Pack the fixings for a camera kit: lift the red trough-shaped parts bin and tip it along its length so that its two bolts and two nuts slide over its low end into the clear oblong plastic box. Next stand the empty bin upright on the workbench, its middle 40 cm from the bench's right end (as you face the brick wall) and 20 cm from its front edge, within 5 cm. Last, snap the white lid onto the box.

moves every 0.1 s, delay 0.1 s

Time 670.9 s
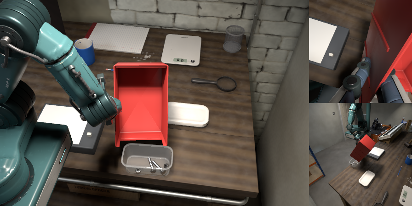C546 R462669412497576565598488518000t500509625i510522632m490517632e433577377

R495499520483500498500
R496501521483501498500i500449478
R497502522483501497500
R497505522483501497500e502501520
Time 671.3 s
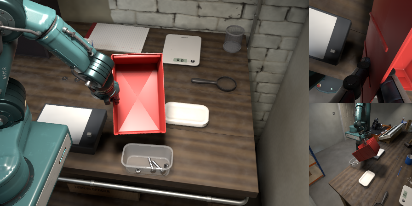C546 R460669421498591541597492521000t500509625i510521632m490518632e424575385

R496508522483501497500e508503523
R496510521483501496500e508508528
R496512520484501496500e507513531
R496513517484502496500e508516533
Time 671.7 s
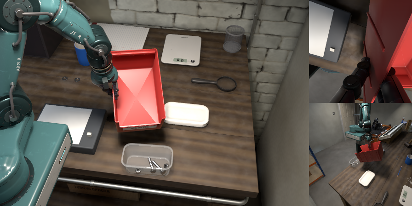C546 R458673431502599515597494523000t500509625i510520632m490518632e426577395

R497514513483502495500e508518534
R499515509484501495500e508519532
R499514506486501495500e507519529
R499510504490501496500
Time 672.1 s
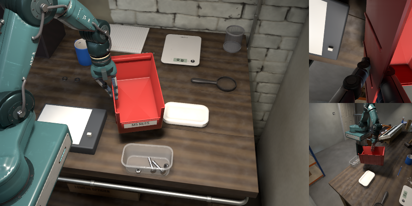C546 R457680437508599488597495523000t500509625i510520632m490519632e429584409

R499506502494501497500
hold
R499499499500500499500
hold
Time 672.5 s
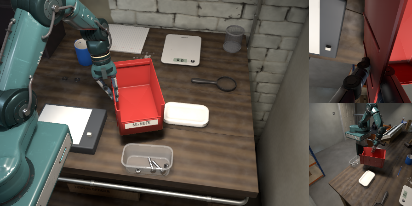C546 R457684439511597477597495522000t500509625i510519632m490519632e430588415

hold
hold
hold
R501499499
R502499499
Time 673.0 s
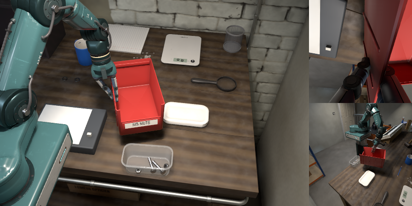C546 R457684439511597477597495522000t500509625i510519632m490519632e430588415

hold
hold
hold
R500506498501499498500
R500515498502498497500
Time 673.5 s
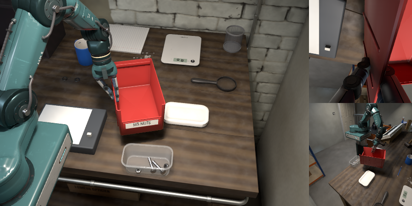C546 R457684439511597477597495522000t500509625i510519632m490519632e431588415

R500523498502498497500
R500528498
R500526499501500498500
R500521499
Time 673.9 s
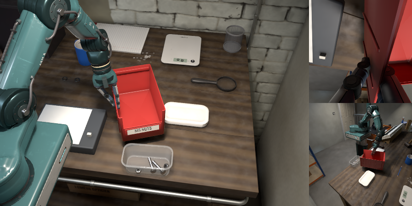C546 R457694438514597478597492525000t500509625i510519632m490519632e432593419

R500514499
R500510499
R500508498
R500507498
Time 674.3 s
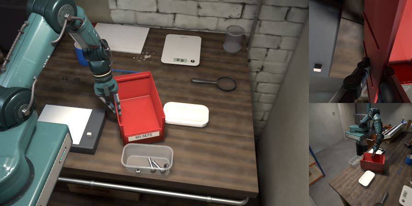C546 R457702439514597479597491524000t500509625i510519632m490519632e434598423

R500503499
hold
hold
R500502499500500500500t500519488i500495499m500493499
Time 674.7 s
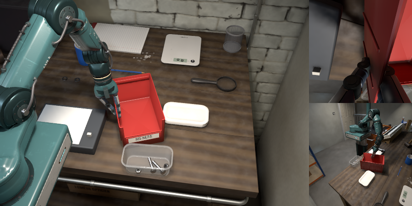C546 R457704438515597479597491524000t500509625i510519632m490519632e434599423

Rt500509495i500502500m500501500
Rt500483505i500517499m500517499
Rt500454506i500527496m500527496
R501501499t500434500i500537491m500538491
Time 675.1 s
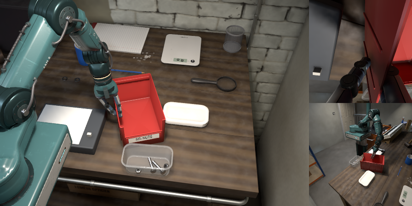C546 R457704438514597479597491524010t500504627i510528632m490528632e434600423

Rt500441494i500528492m500529492
hold
Rt500484494i500509496m500509496
Rt500494497m500504498
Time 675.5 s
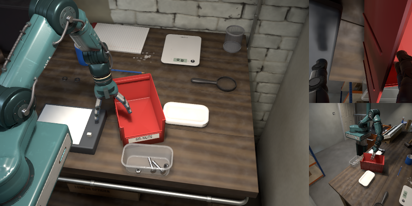C546 R457704439515597479597491524105t500440624i510559625m490560625e434600424

R500498499
R500491499
R501481498
R501469498
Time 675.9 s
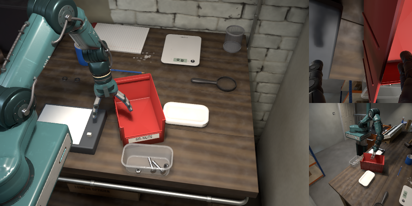C546 R457702439515597479597491525106t500437622i510563623m490563623e434599423

R502460499500501500500
R507462500501506500500
R513470501502511499500
R518483502503515498500
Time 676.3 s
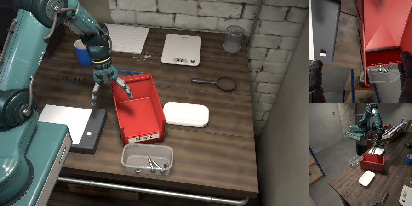C546 R459686439514597480598490518106t500436622i510563623m490563623e431589416

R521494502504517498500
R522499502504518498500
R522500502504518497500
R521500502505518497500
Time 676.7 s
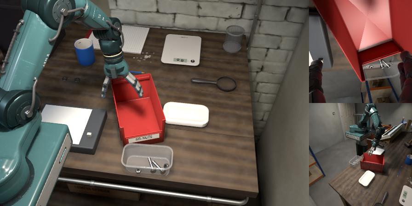C546 R468683441512598482599486492106t500436622i510563623m490563623e436589414

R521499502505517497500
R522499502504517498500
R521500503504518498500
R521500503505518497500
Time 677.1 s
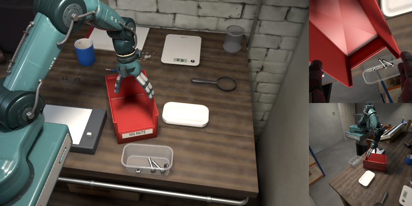C546 R478683442511598485592484465106t500436622i510563623m490563623e442592414

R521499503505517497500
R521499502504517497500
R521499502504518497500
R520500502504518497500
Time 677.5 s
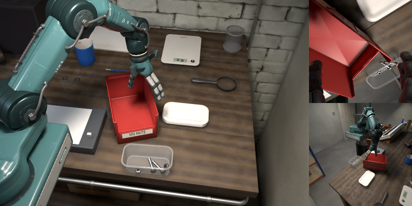C546 R487683444511599488579484440106t500436622i510563623m490563623e447595414

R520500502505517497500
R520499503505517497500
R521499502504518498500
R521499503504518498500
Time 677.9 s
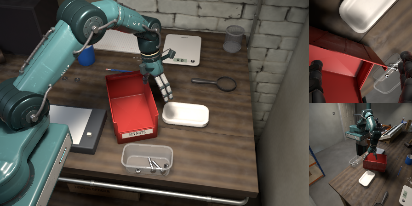C546 R496683446512599491559486420106t500436622i510563623m490563623e453599414

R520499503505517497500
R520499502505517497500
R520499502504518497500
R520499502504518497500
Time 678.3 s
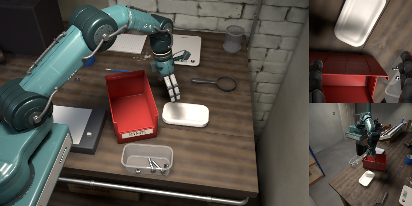C546 R506683448514599494535490407106t500436622i510563623m490563623e458604414

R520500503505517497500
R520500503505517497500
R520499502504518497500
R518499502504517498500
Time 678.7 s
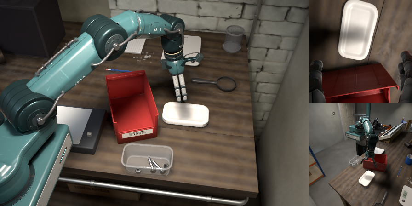C546 R514683449516599496512494401106t500436622i510563623m490563623e464610414

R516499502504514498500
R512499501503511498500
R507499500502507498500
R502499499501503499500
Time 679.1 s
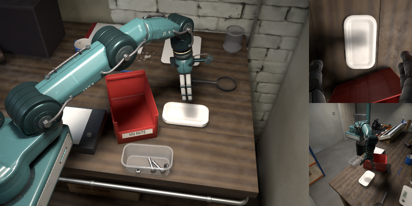C546 R522683451518598497489499401106t500436622i510563623m490563623e469618414

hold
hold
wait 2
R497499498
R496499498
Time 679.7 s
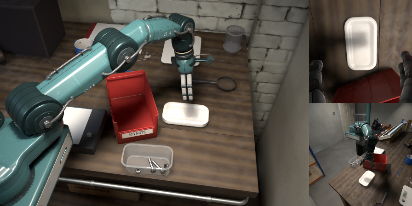C546 R523683451518598497486500401106t500436622i510563623m490563623e470619413

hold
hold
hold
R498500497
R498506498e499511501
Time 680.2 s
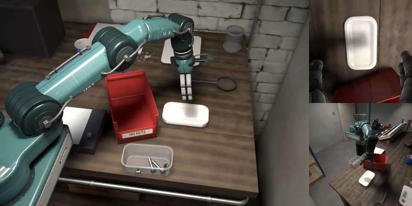C546 R523683451518598497486500401106t500436622i510563623m490563623e469619414

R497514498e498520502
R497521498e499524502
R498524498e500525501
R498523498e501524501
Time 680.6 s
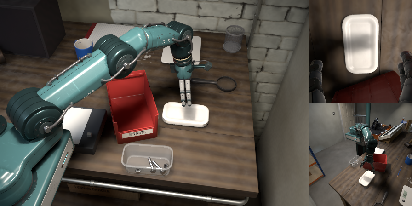C546 R522691451518598497486500401106t500436622i510563623m490563623e469625414

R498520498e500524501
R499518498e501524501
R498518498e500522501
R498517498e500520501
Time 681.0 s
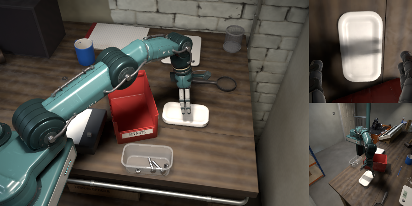C546 R523700451518598497486500401106t500436622i510563623m490563623e469634414

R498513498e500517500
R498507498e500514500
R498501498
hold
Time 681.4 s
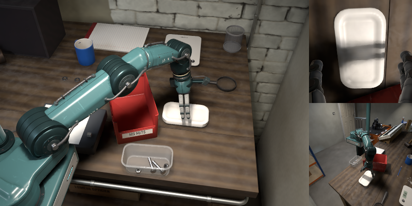C546 R523705451518598497486500401106t500436622i510563623m490563623e469641414

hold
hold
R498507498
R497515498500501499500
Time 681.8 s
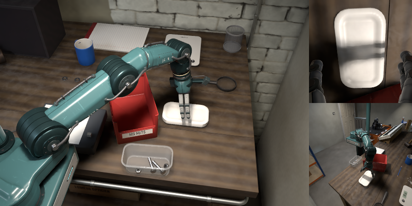C546 R522705451518598497486500401106t500436622i510563623m490563623e469641414

R497521498
R497523498
R498521498
R498515499
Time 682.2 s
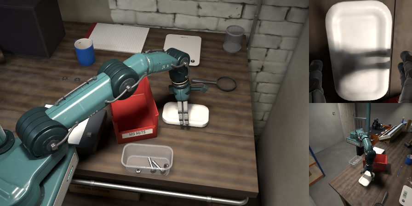C546 R522715451519598497485500401106t500436622i510563623m490563623e469644414

R498508499
hold
hold
Rt500504500i500495500m500496500
Rt500512500i500487500m500488500
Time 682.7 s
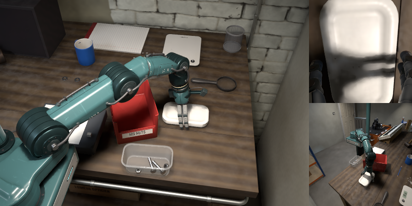C546 R522718451519598497486500401106t500436622i510563623m490562623e469647415

Rm500488500
Rt500510500i500490500m500489500
Rt500508502i500496501m500498501
Rt500520504i500485503m500487503
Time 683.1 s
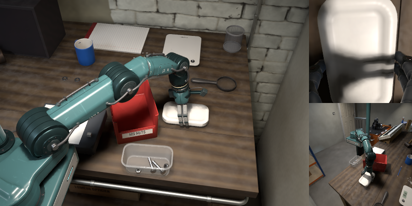C546 R522718451519598497486500401094t500444622i510552623m490552623e469647415

Rt500535502i500473502m500474502
Rt500539499i500467501m500468501
Rt500541497i500465499m500467499
Rt500541496m500467499
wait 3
R498490498
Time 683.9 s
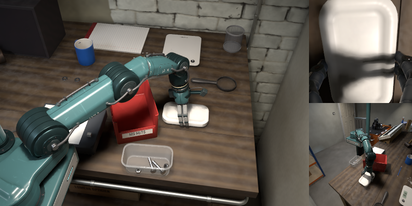C546 R522718451519598497486500401091t500447623i510552623m490552624e469647415

R498479498
R498467498
R498458498
R498451498
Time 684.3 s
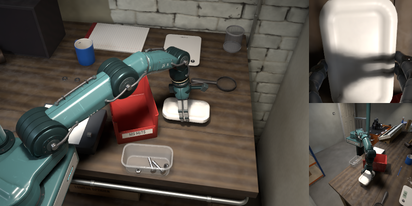C546 R522710451519598497486500401091t500447623i510552623m490552624e469642414

R497449496
R492453488
R485459480e481466491
R478473469
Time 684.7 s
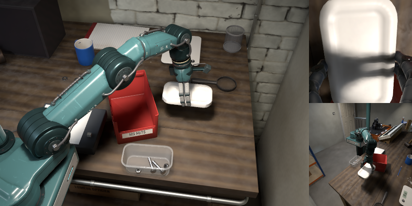C546 R522691450519598497486500401091t500447623i510552623m490552624e467631412

R472488460500499500500
R470496455
R470499454499499501500
R471500454499498501500
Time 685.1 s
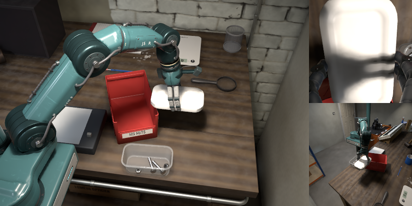C546 R511681434520598499487501401091t500447623i510552623m490552624e452613403

R471500455
R471500455
R471501456499499500500
R473506458
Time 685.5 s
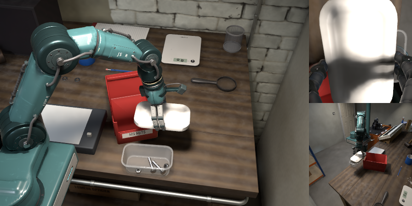C546 R498681414519598499488501401091t500447623i510552623m490552624e439602392

R476514462500499501500
R484523474500499501500
R492529486
R497527494
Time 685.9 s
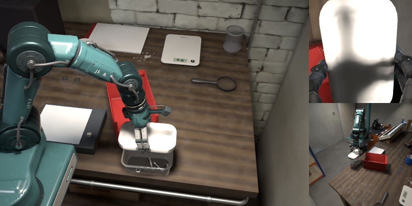C546 R488687399520598499490501400091t500447623i510552623m490552624e432599386

R500520497
R500510498
hold
hold
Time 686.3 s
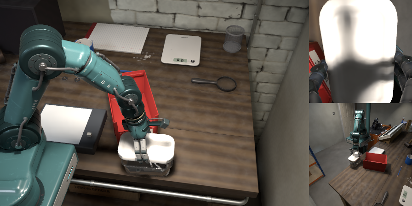C546 R488696398519598499490501400091t500447623i510552623m490552624e436601387

hold
R500500499
R505500499
R513500499
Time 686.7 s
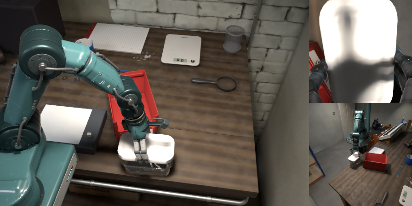C546 R488696398519598499490501400091t500447623i510552623m490552624e436601387

R525500500
R537501500
R545501500500499500500
R549501500
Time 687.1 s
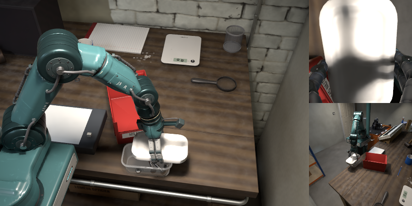C546 R500697398519598499490500400091t500447623i510552623m490552624e445604387

R551500500
R551500501500500499500
R549504501
R546509500
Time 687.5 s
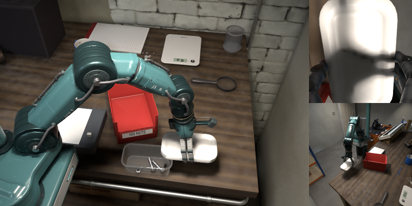C546 R520697399518598498491500400091t500447623i510552623m490552624e461611387

R534518500
R517530500
R505534500
R500528499
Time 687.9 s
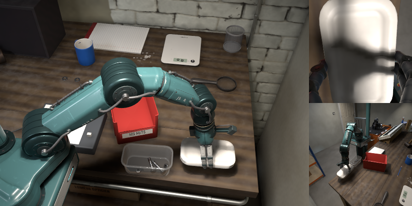C546 R536708399518598498491500400091t500447623i510552623m490552624e475622387

R498522499
R498517499
R499511499t500521502i500482502m500483502
R499505499t500501500i500500501m500500501
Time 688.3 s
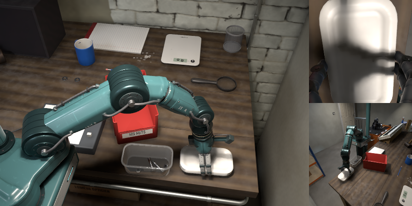C546 R536717399519598498491500400091t500447623i510552623m490552624e478628388

Rt500499500i500502500m500502500
Rt500498500i500502500m500502500
Rt500497500i500503500m500503500
Rt500492500i500507500m500507500
Rt500494500i500506500
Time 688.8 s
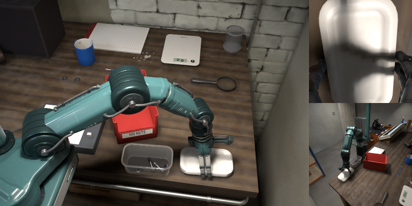C546 R536718399519598498491500400098t500443622i510555623m490555624e479629388

Ri500503500m500502500
Rt500501500
Rt500501500m500499500
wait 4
R499499500
hold
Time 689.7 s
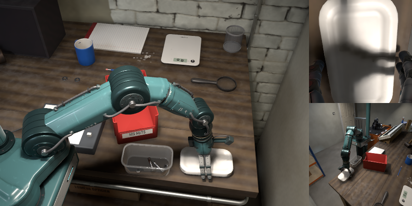C546 R536718399519598498491500400106t500438622i510561623m490560624e479629388

hold
hold
R499490499
R499479499
R499466499
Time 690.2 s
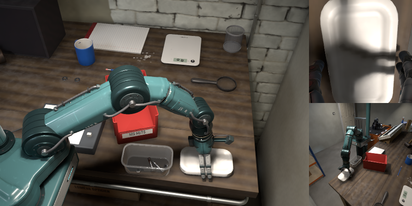C546 R536717400519598498491500400106t500438622i510561623m490560624e478628388

R498456499t500504500i500496500m500497500
R496452501499498501500t500511500i500488500m500489500e486481500
R492453503499495501500t500511500e485484502
R483465507498490502500t500510499i500489499m500490499
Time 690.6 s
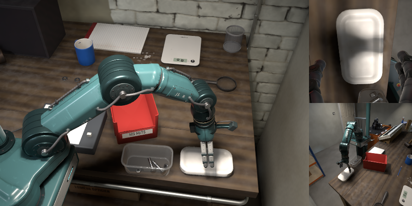C546 R535699400519598498492499400099t500443623i510556624m490556624e473619387

R476480511497486503500t500507499i500490499m500491499
R473490513496483504500t500506500i500489500m500490500
R472495513496482504500t500505500i500488500m500489500
R471497514496482504500t500506500i500494500m500490500
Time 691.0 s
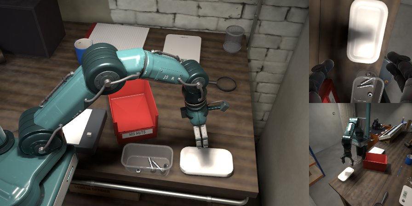C546 R526689404516599497512495401075t500454622i510543623m490543623e465613389

R470498514496482504500t500507500i500495500m500496500
R470498514496482503500t500508500i500497500m500497500
R471497514496482503500t500501500i500496500m500496500
R471497514496482504500t500512499i500486498m500486498
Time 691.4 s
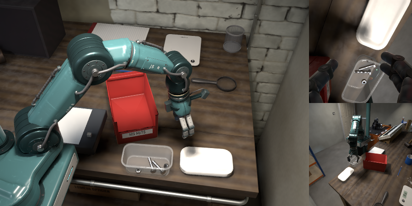C546 R514688411512599495539491408060t500461622i510535623m490536623e458609393

R471497513496482504500t500502500i500499500m500499500
R471497514496482504500t500502500i500501500m500501500
R472497514496483504500i500506501m500506501
R472497513497483504500
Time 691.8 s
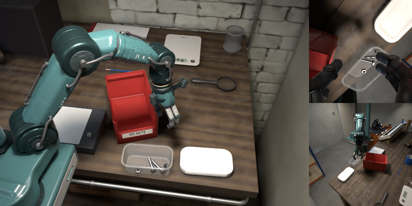C546 R501687417508599491563488424050t500466622i510530623m490530623e450606396

R471498513497482504500m500502500
R471498514496482504500
R472497514496482503500
R472497514496482503500
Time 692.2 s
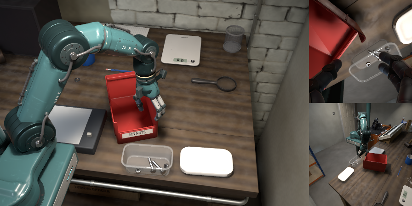C546 R488686424506599488582488444054t500465622i510533623m490533623e443604399

R471498514496482504500
R472498513496482504500
R472497513497482504500
R472497514497483504500
